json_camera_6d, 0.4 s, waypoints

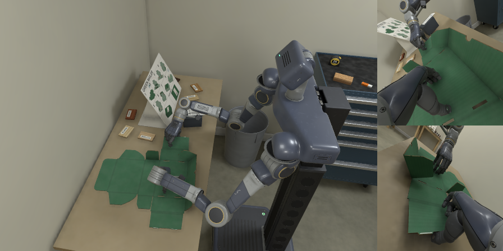R -83 105 1706, -11 83 54, -46 44 -77, 29, tips 16 16 107, 16 78 108, 6 43 75, -10 40 66, -22 39 59. L -111 287 1495, -3 73 68, -9 67 -73, 72, tips 15 -3 125, 21 -89 125, 4 -91 125, -12 -92 122, -27 -92 108. Base. Camera 1241, 2 -74 -68
{"right": {"position": [-0.083, 0.105, 1.706], "rotation": [0.879, 0.338, -0.337, -0.464, 0.436, -0.771], "gripper": 0.029, "thumb": [0.016, 0.016, 0.107], "index": [0.016, 0.078, 0.108], "middle": [0.006, 0.043, 0.075], "ring": [-0.010, 0.040, 0.066], "little": [-0.022, 0.039, 0.059]}, "left": {"position": [-0.111, 0.287, 1.495], "rotation": [0.995, 0.085, -0.051, -0.095, 0.674, -0.733], "gripper": 0.072, "thumb": [0.015, -0.003, 0.125], "index": [0.021, -0.089, 0.125], "middle": [0.004, -0.091, 0.125], "ring": [-0.012, -0.092, 0.122], "little": [-0.027, -0.092, 0.108]}, "base": [0.000, 0.000, 0.000]}

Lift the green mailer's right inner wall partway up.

{"right": {"position": [-0.085, 0.088, 1.648], "rotation": [0.879, 0.337, -0.338, -0.464, 0.436, -0.771], "gripper": 0.029, "thumb": [0.016, 0.017, 0.107], "index": [0.016, 0.077, 0.108], "middle": [0.006, 0.043, 0.075], "ring": [-0.011, 0.040, 0.066], "little": [-0.021, 0.039, 0.060]}, "left": {"position": [-0.110, 0.296, 1.501], "rotation": [0.995, 0.080, -0.058, -0.097, 0.671, -0.735], "gripper": 0.071, "thumb": [0.015, -0.005, 0.124], "index": [0.021, -0.090, 0.125], "middle": [0.004, -0.090, 0.125], "ring": [-0.012, -0.091, 0.122], "little": [-0.028, -0.093, 0.107]}, "base": [0.000, 0.000, 0.000]}
